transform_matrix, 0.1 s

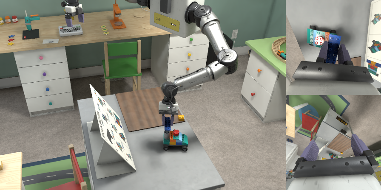R 526 -347 437, 6 10 -99, -97 -22 -8, 94. L 569 440 151, 29 26 -92, 66 -75 0, 31. Base. Camera 1530 1174 1206, -58 -55 -59, -69 72 1
right matrix: 0.227 -0.972 0.060 0.526 -0.970 -0.221 0.098 -0.347 -0.082 -0.080 -0.993 0.437; gripper: 0.094
left matrix: 0.692 0.662 0.287 0.569 0.611 -0.749 0.256 0.440 0.385 -0.002 -0.923 0.151; gripper: 0.031
base: 0.000 0.000 0.000

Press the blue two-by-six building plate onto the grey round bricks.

left matrix: 0.691 0.663 0.289 0.580 0.610 -0.749 0.259 0.450 0.388 -0.002 -0.922 0.143; gripper: 0.000
